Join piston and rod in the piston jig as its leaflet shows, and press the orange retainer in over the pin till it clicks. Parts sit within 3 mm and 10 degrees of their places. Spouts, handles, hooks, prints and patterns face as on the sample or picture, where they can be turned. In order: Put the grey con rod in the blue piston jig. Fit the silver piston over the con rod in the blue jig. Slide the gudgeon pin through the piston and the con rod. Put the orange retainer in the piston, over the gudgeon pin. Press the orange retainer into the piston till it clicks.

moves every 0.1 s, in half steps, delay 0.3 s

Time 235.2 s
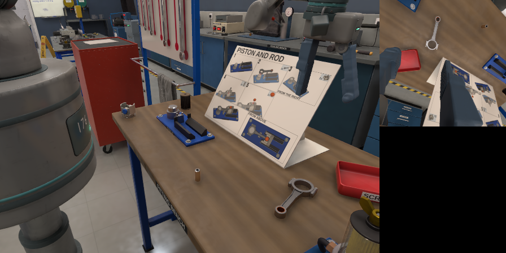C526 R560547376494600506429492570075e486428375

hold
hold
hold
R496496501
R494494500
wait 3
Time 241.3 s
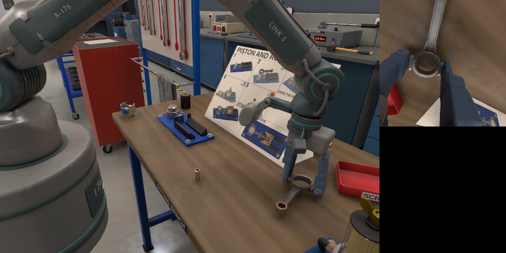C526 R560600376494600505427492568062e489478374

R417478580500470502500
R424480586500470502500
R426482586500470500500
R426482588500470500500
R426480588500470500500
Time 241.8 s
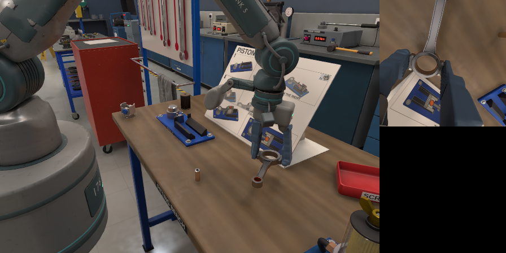C526 R541592390495600503412494548062e477462381

R428480589500470502500
R430480589500470502500
R430482589500470500500
R430482589500470500500
R430482589500470500500
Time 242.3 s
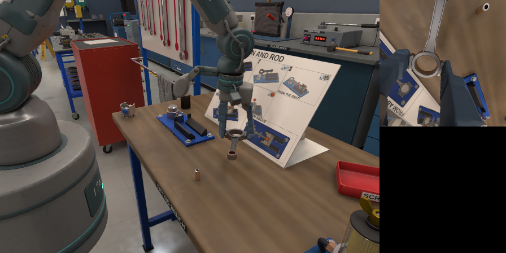C526 R523588412494600501403494523062e466454393

R430482589500470502500
R430482589501470502500
R430482589501470502500
R431482590502470500500
R431480590500470500500
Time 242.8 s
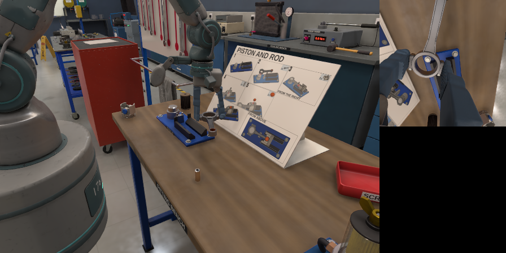C526 R503584437494600499400494494062e453448406

R431482590500472502500
R432484588501472502500
R438490581501474502500
R444496572502476500500
R456506557500480500500
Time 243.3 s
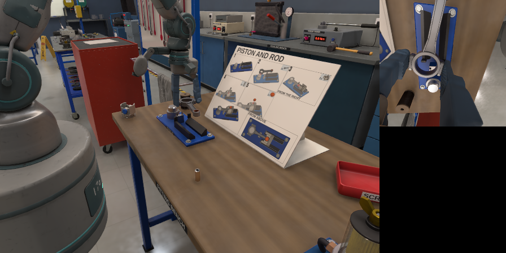C526 R486581460493600497406492468062e443447416

R469514542502484500500
R484516523
R492514508502496500500
R498506501
hold
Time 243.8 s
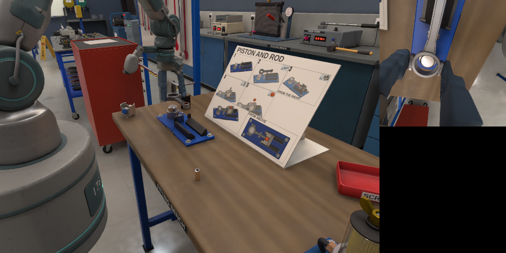C526 R476583473493600496412492453062e440450424

hold
hold
R499496498499500498500
hold
R496504499
R496512501
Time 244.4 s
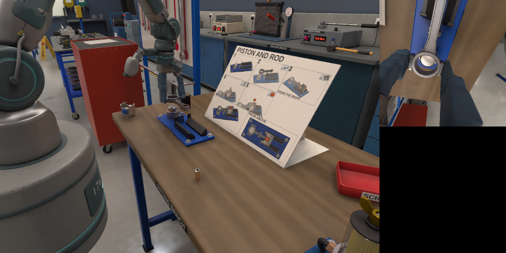C526 R476585474493600496412492453062e441450425

R497520503
R499520504500502500500
R498518501
R498516500
R499516498500500498500
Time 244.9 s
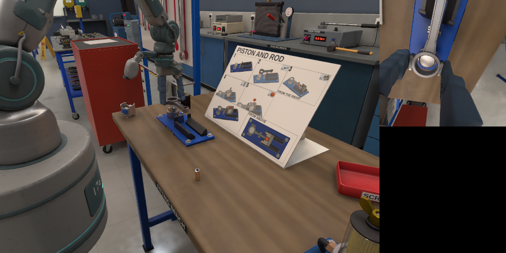C526 R475588474493600496412492453062e441452427

R499516498
R499514496
R499510498
R499504498
hold
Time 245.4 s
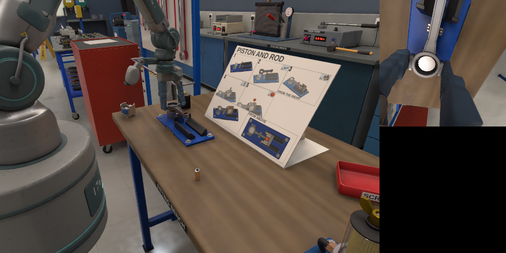C526 R475594475493600496412492453062e444455430

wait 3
R499496496
R500496494
hold
hold
R499496498
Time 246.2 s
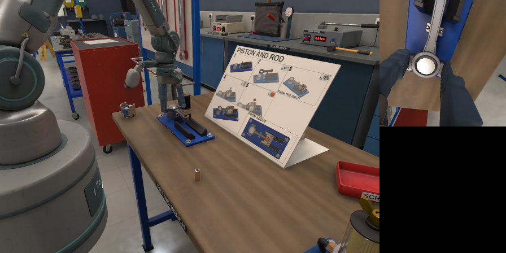C526 R475595475493600496412492453062e444456431

hold
hold
hold
R499496498
hold
hold
hold
R499498498500500500513
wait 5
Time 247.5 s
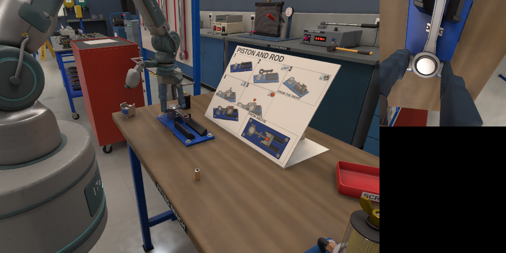C526 R475595475493600496412492453068e444456431

R499494498
R495486495
R494474492498502500505
R491458494494506500500
R488448499487512503500
R474452512480520505500
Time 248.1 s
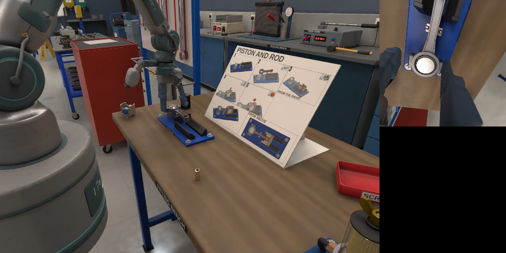C526 R475594474493600496412492453075e444455430

R461464523474524506500
R449478530470526505500
R444486533470526503500
R443490531470526503500
R443490531468526502500
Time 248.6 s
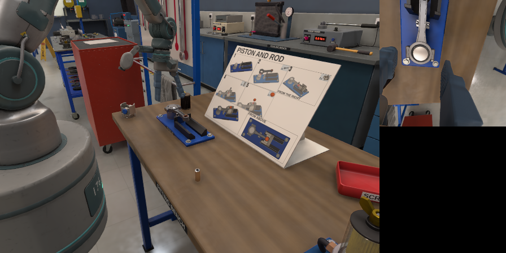C526 R468583478488597479406482472080e439455433

R443488529469526500500
R441490530469526498500
R441492528469524498500
R441496528468524498500
R443500529468522496500
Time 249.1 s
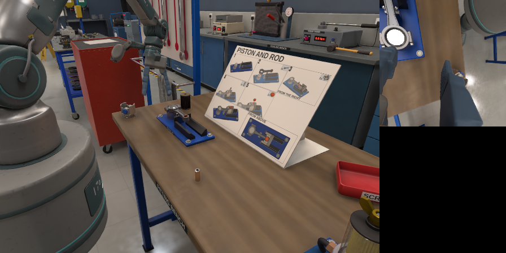C526 R453581486480588458402478500080e435465446

R441502530466522495500
R441506530467522493500
R445510527467520493500
R451516522471518493500
R458520518473516493500
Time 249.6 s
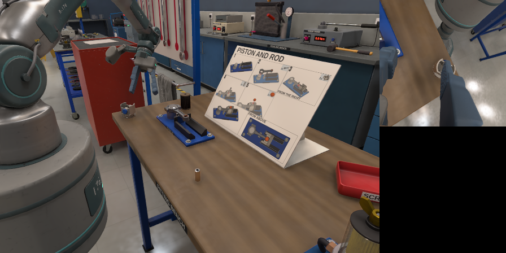C526 R439581495473574438404486525080e431480460

R470522513477512494500
R482522508483508496500
R489518501490506498500
R495512497496504499500
R499506498498502500500
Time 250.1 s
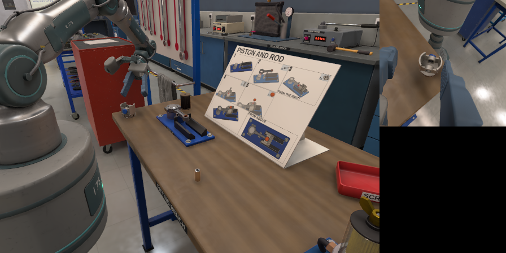C526 R430587500469560426408500538080e428498469

hold
hold
hold
R496504493
R494512490502500500500
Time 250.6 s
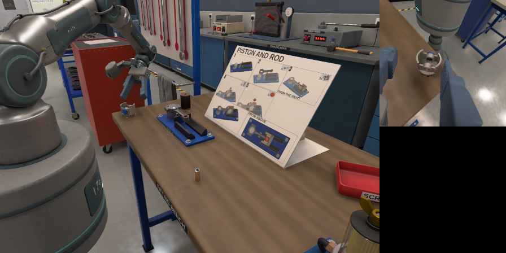C526 R429589500468559425408501540080e428501470

R491526485
R490534483
R489538479
R491536479
R493530480
R496524484
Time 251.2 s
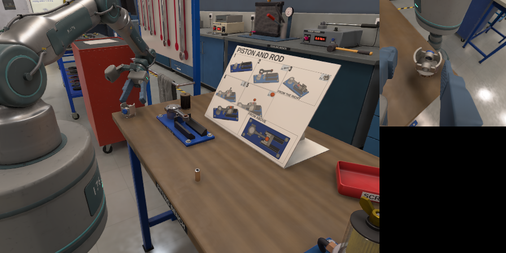C526 R428595497468559426408501540080e428502471

R501514488
R504506491
R503500495
hold
R499498498500498500463
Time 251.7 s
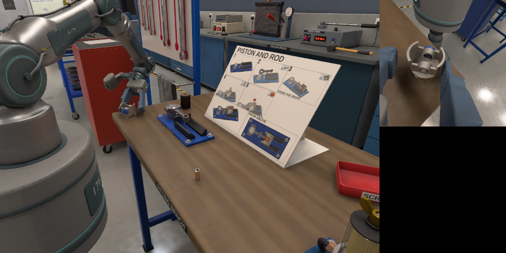C526 R427602493468559426408501540080e429503471

hold
hold
hold
hold
hold
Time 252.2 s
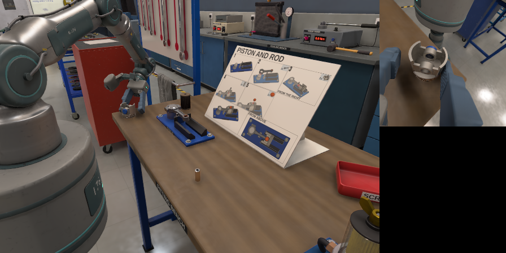C526 R428602493468559426408500539057e429503471

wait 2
R499486498
R499474498500502498500
R503462495501506490500
R509458490497510481500
R517456482495514472500
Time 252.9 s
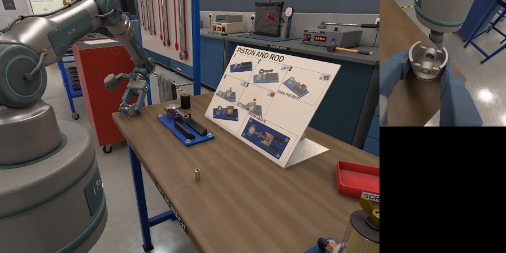C526 R428601493468559426408500539057e429501470

R523458473494516466500
R529462466497518464500
R534464463497518464500
R537468462497520464500
R536470464497520464500
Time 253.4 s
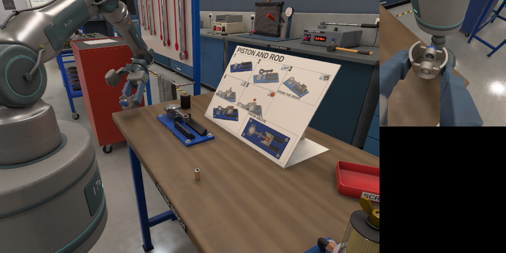C526 R431592490472562427414517548057e429492467

R534470463497520464500
R535472461497520464500
R539474462499520465500
R541476463501520465500
R542476463501520465500
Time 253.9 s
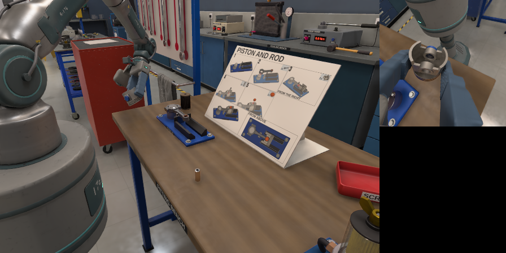C526 R441584480481569430436545562057e430476457

R542480463501520465500
R544482466501520465500
R546484466501522465500
R548486467503522466500
R548490467502522468500
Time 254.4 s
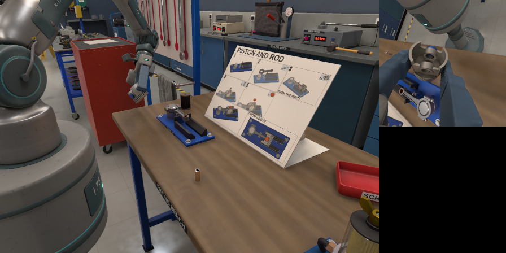C526 R451580472489573433462559571057e432468451

R547490469502522468500
R549492469505522466500
R551494472505522466500
R551496472505524466500
R552500474506524469500
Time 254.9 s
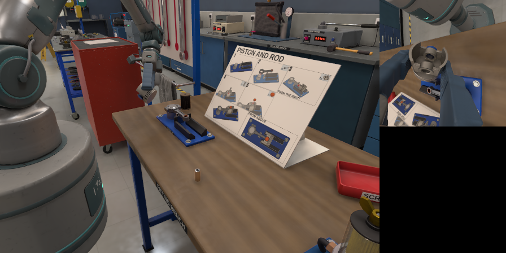C526 R463578464497577436495564577057e435463444

R554500475506522469500
R552500474506522469500
R552500476508524467500
R552500476508524467500
R552502474508524469500
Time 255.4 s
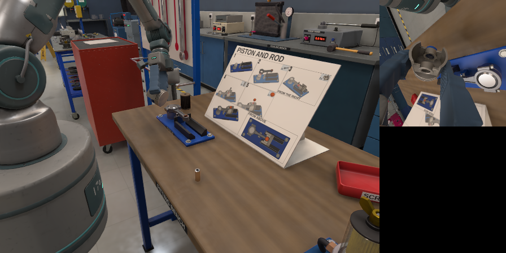C526 R478578457507579440532555577057e440459438

R552502474510524470500
R552502474510524470500
R550500474510524470500
R550502474512524470500
R550504474512522470500
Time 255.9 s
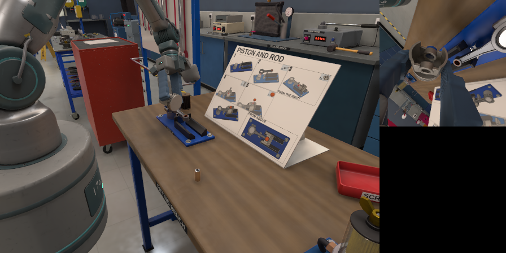C526 R492579451516581444561536570057e444458434

R549506471512522470500
R541512476511522472500
R532518479512520476500
R520522487509516480500
R510522492508512485500
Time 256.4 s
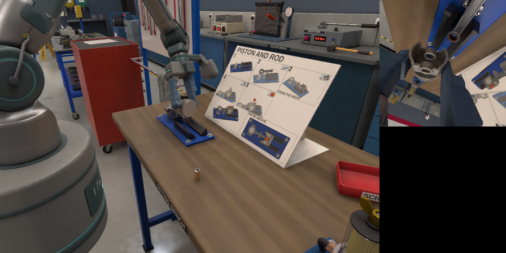C526 R504581446525581448579513559057e447458431

R503518497504508491500
R501512496503504495500
hold
hold
R498496500
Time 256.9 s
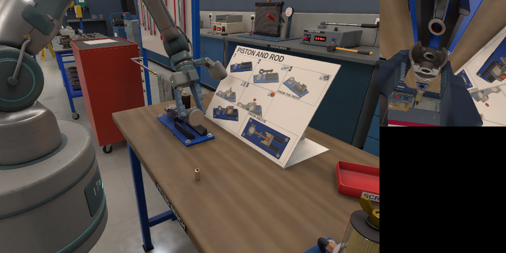C526 R509587443531581450588496548057e450460431

hold
hold
R495504503
R492512506500502502500
R492520508
R491522510
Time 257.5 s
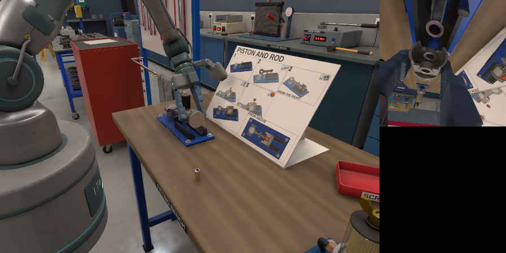C526 R510588443532581451588494548057e451460431

R491520512
R488514515
R487506517
R486498521
R486498523
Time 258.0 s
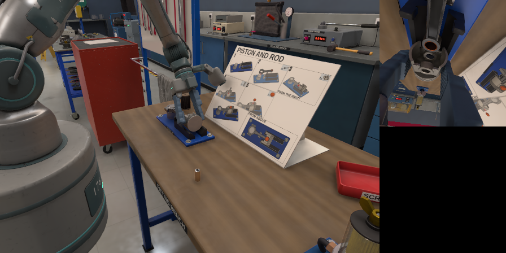C526 R508594446531581450588495547057e452465436

R486498523
R487498519
R490498516
R491498510
R494498507
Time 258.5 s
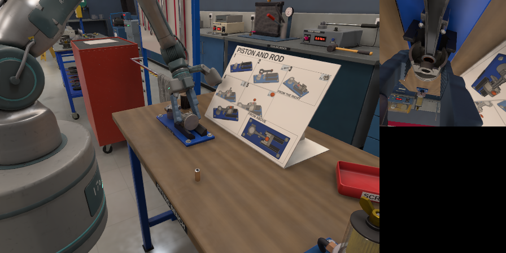C526 R505594451530581450588496547057e450466438

hold
hold
R498498500
hold
hold
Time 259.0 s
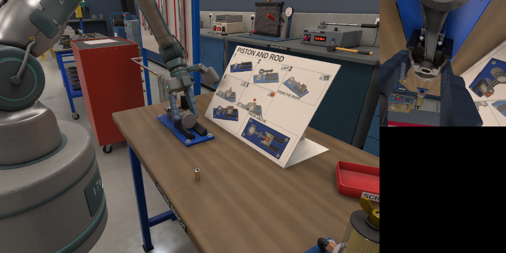C526 R503594454530581450588496547057e449466440

R499496498
hold
hold
hold
R499498498500500500520
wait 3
R500494498
R504486501
R506470501
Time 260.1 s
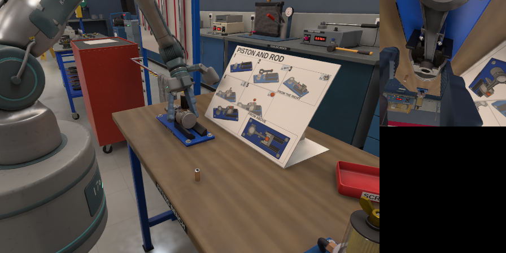C526 R503594454531581450588495547077e449466440

R504446499501498504500
R501434488502492509460
R499442465504480516460
R497464439505472522460
R498482427506468526460
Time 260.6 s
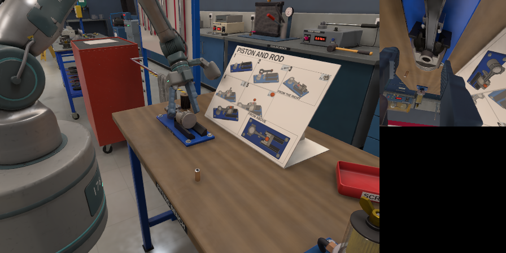C526 R505585454529582451587498549077e447461435

R499494423506468526477
R497500423506468524500
R497502423507468522500
R497504423509468523500
R499504423509466523500
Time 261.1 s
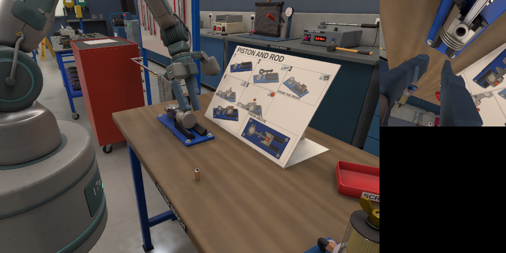C526 R505581437523590463570511571028e446450419

R499504423509466521500
R497504423510466519500
R497504423510464517500
R497504423510464517500
R497504423510464517500
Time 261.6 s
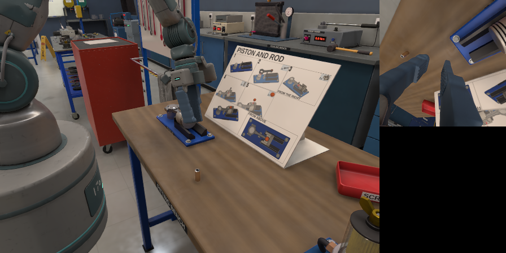C526 R505583420516595474546516587028e447445407

R499504425511464515500
R499506425513462514500
R498510427513464514500
R497516433511466513500
R498520444510470511500
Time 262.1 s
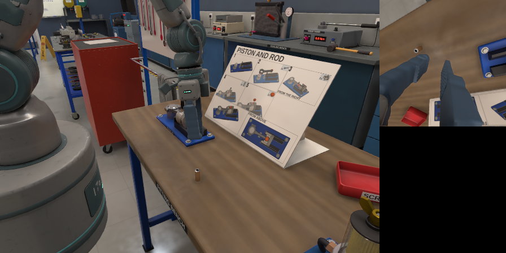C526 R504584399507599490511510599028e449442391

R498522458509476506500
R499520473505482503500
R495518486503488503500
R497512495
R498504500500498500500
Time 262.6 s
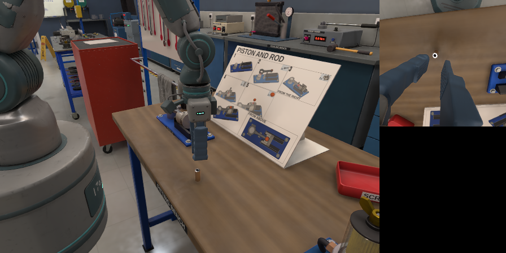C526 R504590386501600500487501599028e455444382

hold
hold
hold
hold
R498498501
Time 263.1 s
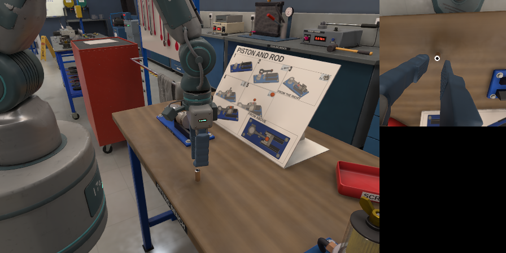C526 R504592386500600500484500599028e456445381

hold
R498498501
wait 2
R499508498
R499518496
R501532494
R501538496
R499540496
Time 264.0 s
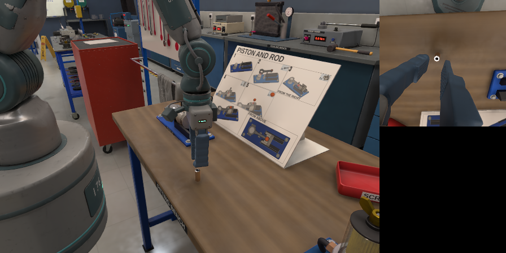C526 R504594386500600500484500599028e458446382

R499532498
R499522496
R500512494
hold
hold
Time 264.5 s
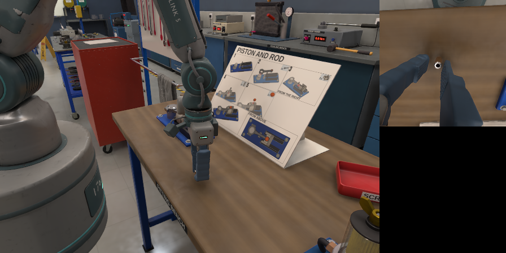C526 R505602385500600500484500599028e465451382

hold
R498498501500500500479
hold
R498498500
hold
hold
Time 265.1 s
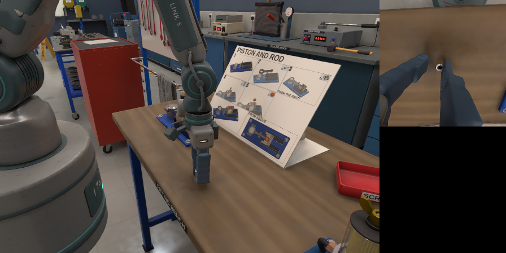C526 R505603384500600500484500599024e466452381

hold
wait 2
R498486500
R498474501500498500500
R496464507500488500500
R494460515500476500500
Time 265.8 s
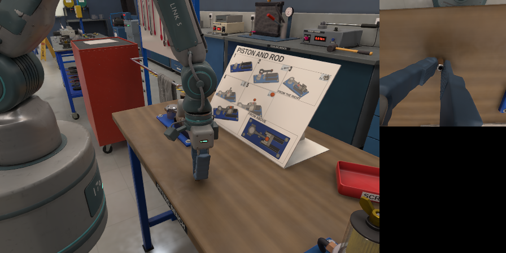C526 R505603384500600500484500599012e466452381

R493460527500466500500
R492462539500462502500
R491468549500460502500
R490472553500460502500
R490476555500460500500
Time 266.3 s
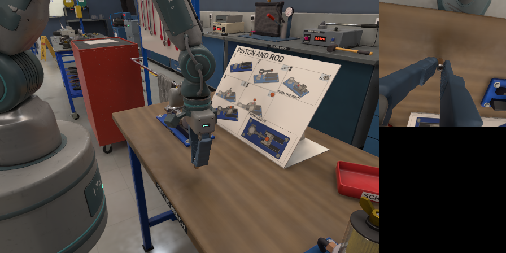C526 R504594389500600500463500593012e458446384

R490478555502458500500
R490478555502458500500
R490478555501460502500
R487480557500460502500
R487480557500460502500
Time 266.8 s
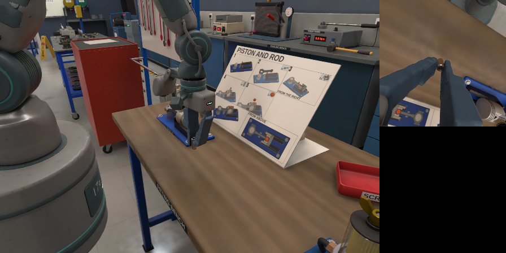C526 R502588403499600499433500574012e452444390

R488480555502460500500
R490480555502460500500
R490480555502458500500
R490480555501458502500
R490480553501460502500
